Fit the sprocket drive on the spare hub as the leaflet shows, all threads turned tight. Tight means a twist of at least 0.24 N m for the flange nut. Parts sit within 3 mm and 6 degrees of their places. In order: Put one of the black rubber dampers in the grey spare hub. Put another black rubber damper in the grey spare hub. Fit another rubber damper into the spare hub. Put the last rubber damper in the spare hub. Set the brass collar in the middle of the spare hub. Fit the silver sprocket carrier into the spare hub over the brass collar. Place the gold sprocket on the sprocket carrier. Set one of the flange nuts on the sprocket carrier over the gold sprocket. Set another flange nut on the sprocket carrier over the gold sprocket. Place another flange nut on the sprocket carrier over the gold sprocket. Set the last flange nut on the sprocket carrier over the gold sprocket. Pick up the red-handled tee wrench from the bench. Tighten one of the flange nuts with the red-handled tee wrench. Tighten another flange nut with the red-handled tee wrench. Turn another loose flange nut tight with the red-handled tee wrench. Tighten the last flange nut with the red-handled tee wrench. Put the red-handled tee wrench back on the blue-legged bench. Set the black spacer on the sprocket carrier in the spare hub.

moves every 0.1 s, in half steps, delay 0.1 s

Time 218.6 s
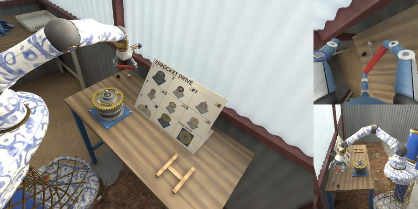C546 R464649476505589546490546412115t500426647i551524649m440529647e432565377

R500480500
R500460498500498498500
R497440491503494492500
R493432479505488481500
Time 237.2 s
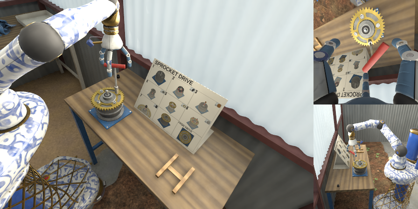C546 R457619418500599483504517599133t500426646i565538647m435538647e429558352

R501500494
hold
hold
Ri492495500m508495500
Ri480488503m520488503
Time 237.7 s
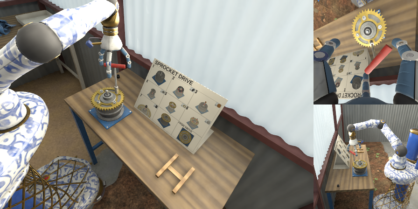C546 R457619418500599483504517598133t500426646i565537647m435537647e429558351

Ri474485503m526485503
Ri474485500m525486500
Ri472488499m528488499
Ri472492499m529492499
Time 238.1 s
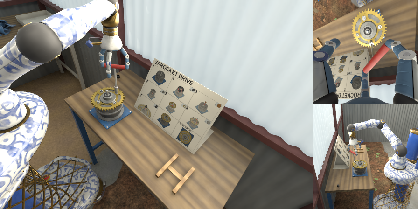C546 R457619418500599483504517598114t500426647i555525649m445525649e429558351

Ri472496499m528495499
hold
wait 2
R498500490506506499500
R497500481512516498500
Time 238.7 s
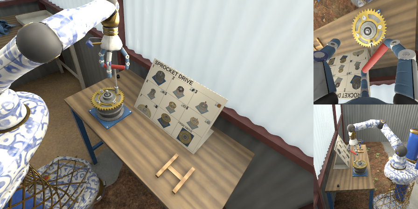C546 R457620418500599484505516599113t500426647i555524649m445524649e429558350

R491500476514538498500
R487500482514560498500
R485500494508576499500
R485500506504584501500
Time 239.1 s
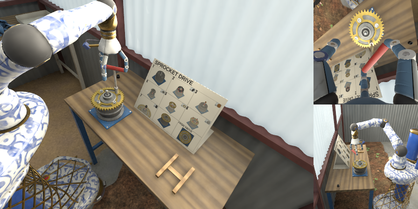C546 R455620414499600494537506593113t500426647i555524649m445524649e425554342

R488498514500586500500e484476514
R489498517500586500500e485478516
R491498517500586502500
R493498517502586502500
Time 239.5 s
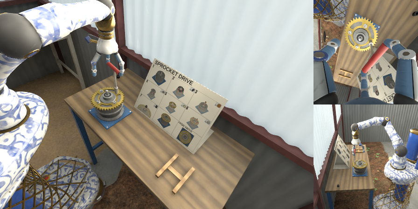C546 R452620417496600496585505553113t500426647i555524649m445524649e421549346

R497498520502586500500
R501498518502588500500
R503498519502586500500
R505498519502586500500
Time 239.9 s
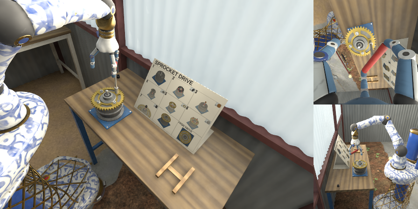C546 R452620420495600499600505492113t500426647i554524649m444524648e417544351

R509498518502586500500
R512498516502586500500
R514498514502586498500
R514498512502584498500
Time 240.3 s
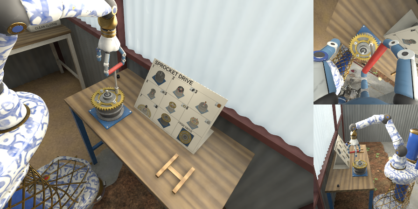C546 R453620424495600502575506435113t500426647i553522649m443527648e414540356

R513498508502564498500
R510498504500540498500
R506498501500520498500
hold
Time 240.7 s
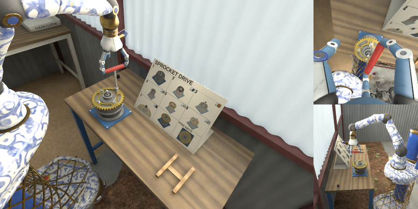C546 R455620425496600504544505410113t500426647i551516649m443534648e412539358

hold
R494498497502470498500
R488498496502442498500
R493498495500454498500
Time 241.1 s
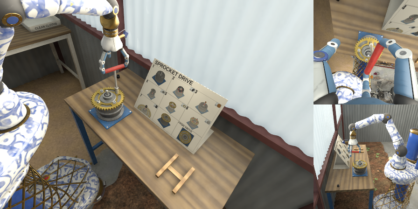C546 R455620425496600504556506417113t500426647i551519649m442531648e413540356

hold
hold
hold
R500482500
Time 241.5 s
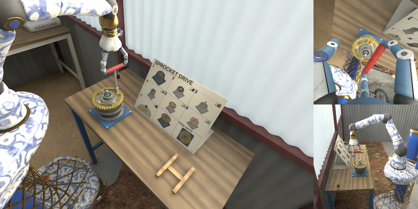C546 R454620424496600503567505426113t500426647i552521649m442528648e413540356

R496464499500494498500
R485458494500474498500
R472464488501450496500
R462476484501432496500
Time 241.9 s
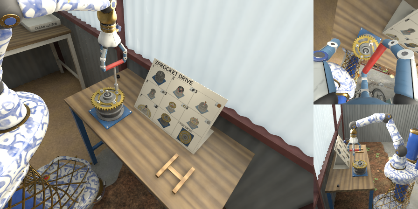C546 R452614424496600503576505435113t500426647i553522649m443527648e410537354

R456488481501424496500e491498464
R456494481499420496500
R456494481499418496500
R454494483498418498500
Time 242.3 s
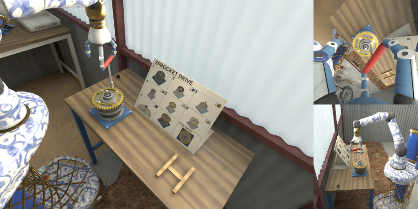C546 R443611420499600501599501486113t500426647i553522649m443527648e407537346

R456496481498420500500
R460504482498428500500e511518465
R466512485498440500500e517520470
R479522491498462500500
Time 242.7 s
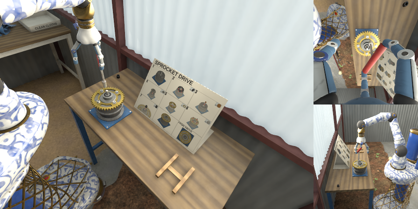C546 R434611416500600500592500540113t500426647i553522649m443527648e409540339

R492526497
R498518502
hold
hold
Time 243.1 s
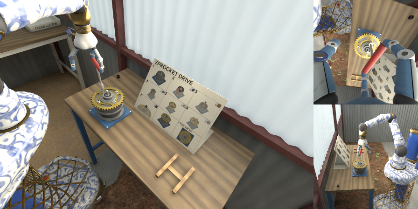C546 R432616415500600499586501550113t500426647i553522649m443527648e410541339

hold
hold
hold
hold
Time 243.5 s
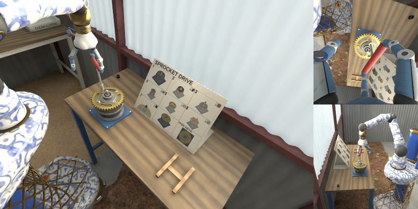C546 R432616415500600499587501550113t500426647i553522649m443527648e410541339

hold
hold
R499502504499500504500
R499506508499500508500
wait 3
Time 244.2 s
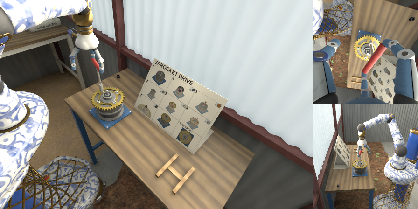C546 R432617416496600498587505550113t500426647i553522649m443527648e412542340

hold
hold
hold
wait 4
R500500500500502500500
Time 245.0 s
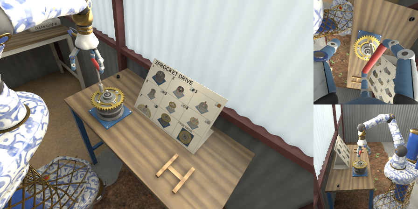C546 R432616416496600498587504550113t500426647i553522649m443527648e412542340

R500502500
R498504498500498500500
R501502496500490500500
R503500496500486500500
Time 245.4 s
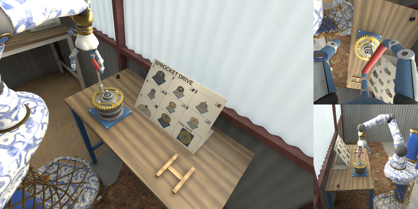C546 R432617416496600498585504552113t500426647i553522649m443527648e412542340

R502500502500506500500
R499500508500526500500
R497500504500506500500
R499500496500480498500
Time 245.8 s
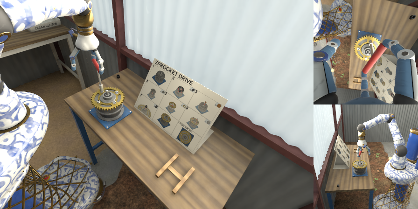C546 R432617417496600498588505547113t500426647i553522649m443527648e412541341

R499500496500494498500e503506494
R496498501500520500500
R498498502500506500500
R503500494500480500500
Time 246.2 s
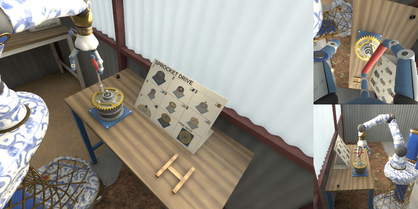C546 R432617416496600498588504547113t500426647i553522649m443527648e412542340

R505500497500494500500
R501500504500520500500
R499500504500506500500
R500500498500478500500
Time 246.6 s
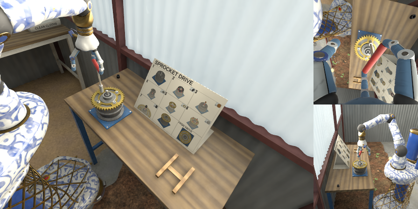C546 R432618416496600498588504547113t500426647i553522649m443527648e412541340

R501500496500486500500
R498500502500506500500
R498500502500510500500
R500500500500506500500
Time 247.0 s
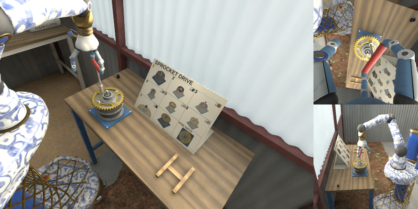C546 R432618416496600498586504550113t500426647i553522649m443527648e412542340

hold
hold
hold
R500502500
R500506500e509506497
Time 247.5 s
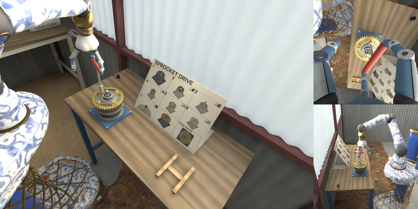C546 R432618416496600498587504549113t500426647i553522649m443527648e412542340

hold
hold
hold
hold
hold
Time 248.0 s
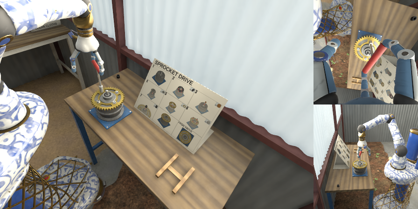C546 R432619416496600498587504549113t500426647i553522649m443527648e413542340

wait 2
Ri512507500m490506500
Ri515509498m490506499
Ri518510497m488507499
R500500500i515510496m490507497
Ri503507499m498504499
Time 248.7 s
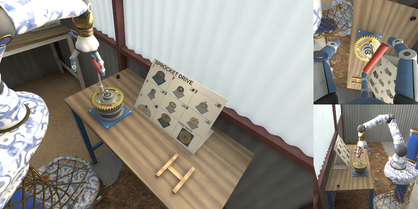C546 R432619416496600498587504549132t500426647i568531647m433533648e413542340

Ri496504500m502503499
Ri493502501m504501500
Ri495501500
Rm502501500
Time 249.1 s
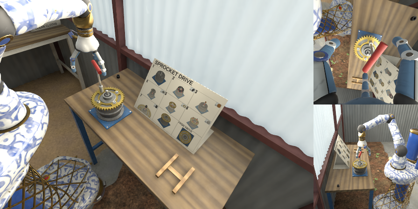C546 R432619416496600498587504549134t500426646i566537647m434537647e413542340

hold
hold
hold
hold
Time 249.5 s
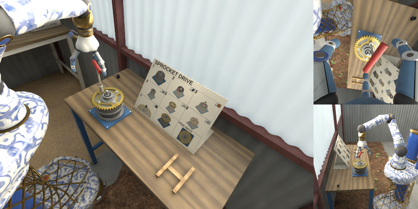C546 R432619416496600498587504549132t500426647i565537647m436537647e413542340

hold
hold
R519508505500500498500
R539514512
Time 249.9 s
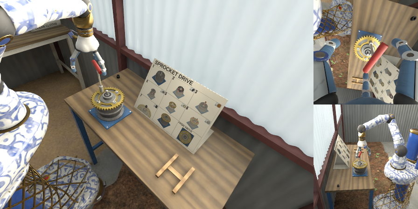C546 R433619416496600498587504549132t500426647i565537647m436537647e414543340

R547512534503500496500
R544508553503500494500
R537504560503500494500
R531502559503498496500
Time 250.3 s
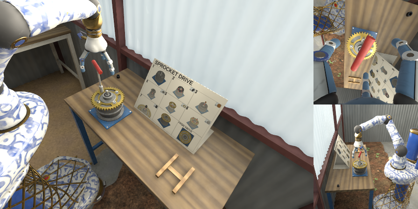C546 R442621424499600499587502549132t500426647i565537647m436537647e419546349

R534502556503496496500
R536502552501492496500
R545500539500490498500
R553498522500490498500
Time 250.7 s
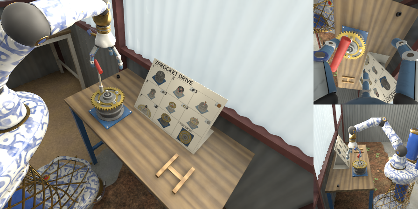C546 R450622436500600500585500553132t500426646i565537647m436537647e425551360

R555500500502490498500
R549500481502490498500
R534500463500490500500
R519500452500490500500
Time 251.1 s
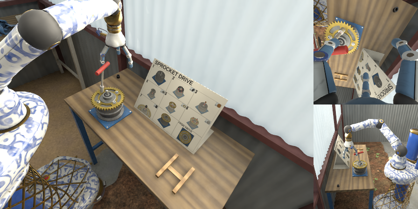C546 R460622435500600501581499559133t500425646i565537647m436537647e428555359

R498500447500490498500e493496450
R480498448500490498500
R460498459500490500500
R445500475500490502500
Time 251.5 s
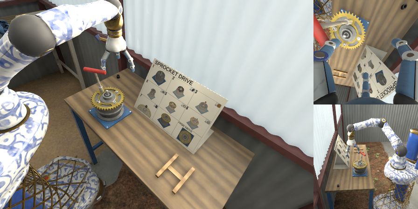C546 R459622424501600501576499564132t500426647i565537647m436537647e425552348

R438500496498490502500
R439500517498490502500
R446500538500490500500
R458500552500490500500
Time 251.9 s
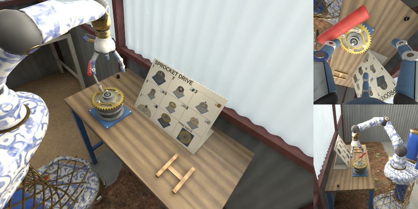C546 R446622424501600500571499570132t500427647i565537647m436537647e422549348

R481500560500490502500
R500500563500490502500
R522500556502490500500
R536500544502492500500
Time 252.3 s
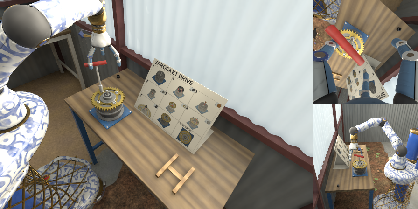C546 R443622437500600500566500575132t500426646i565537647m436537647e425552359

R547500525500492500500
R554500506500490498500
R549500483500490498500
R540500466500490498500
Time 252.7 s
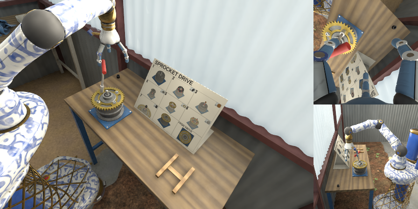C546 R453622441500600500560500580133t500425646i565537647m436537647e428556363

R523500453500490498500
R504500446500490500500e498498447
R482498447500490500500
R463498454500490500500
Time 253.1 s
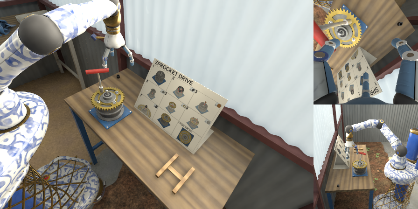C546 R457622431500600500554499584132t500426647i565537647m436537647e428555353

R446500471500490500500
R437500488500490500500
R438500511500490502500
R443498530500490502500
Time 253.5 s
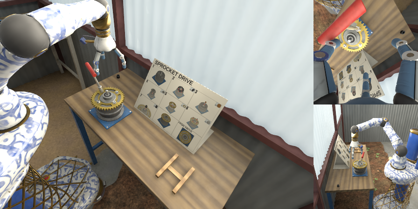C546 R445622426501600501548499588132t500427647i565537647m436537647e424551348

R456500546500490502500
R471500556500492502500
R493500560500492502500
R513500559500490500500e520524556
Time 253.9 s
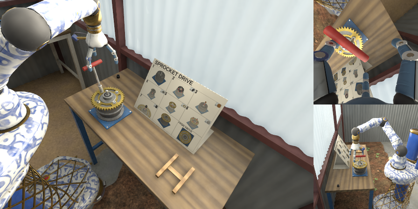C546 R437622436500600500542500591132t500426647i565537647m436537647e425552357

R533500548500490500500
R546500531500490500500
R551500508500490498500
R550502488502490498500
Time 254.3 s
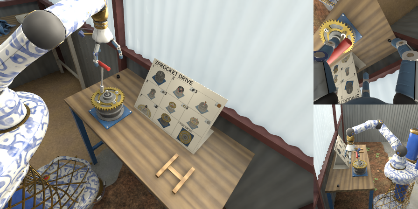C546 R445622445499600500535500594133t500425646i565537647m436537647e429557365

R541500468502490498500
R529500454500490498500
R506500446500490500500
R486498443500490500500
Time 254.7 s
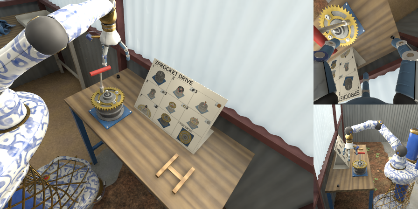C546 R452622437500600501528499596132t500426647i565537647m436537647e429557357

R467498450500490500500
R451500462498490500500
R440500483498490500500e488488474
R435500502500490502500
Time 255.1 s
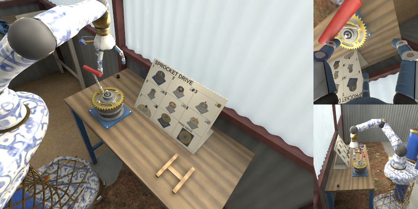C546 R444622428501600501521499598132t500427647i565537647m436537647e426554348

R440500523500490502500
R449500541500490502500
R467500554500492502500
R487500559500492500500
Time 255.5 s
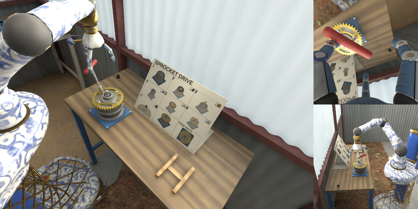C546 R433622434500600501513499599132t500427647i565537647m436537647e426553354

R508500556500490500500
R521500548500490500500
R520500529
hold
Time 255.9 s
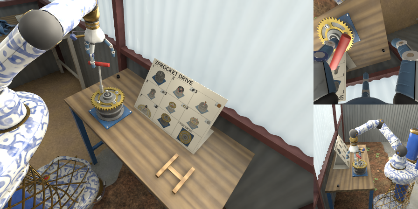C546 R435623444500600500507500600133t500425646i565537647m436537647e428555364

hold
hold
R524500504500496500500
R544500505500492500500
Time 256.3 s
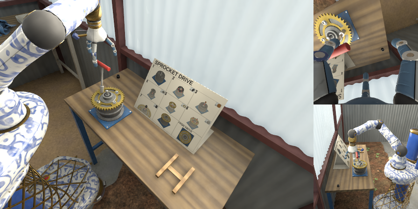C546 R436622445500600500506500600133t500426646i565537647m436537647e428556364

R552500492500490500500
R545500472500490500500
R531500454500490500500e506510458
R514500446500490498500
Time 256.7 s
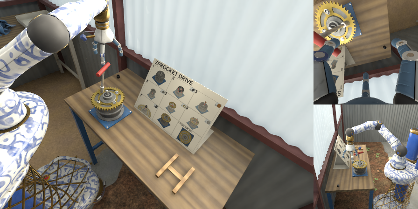C546 R445622442499600500499500600132t500426646i565537647m436537647e430559360

R493498442500490498500
R472498445500490500500
R454500456500490500500
R441500473500490502500
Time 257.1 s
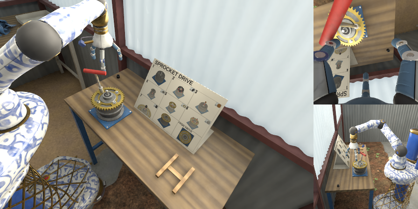C546 R443622430500600501492499600132t500427647i565537647m436537647e427556349

R434500494500490502500
R437500515498490502500e498494512
R446500536500490502500
R460500547500490502500
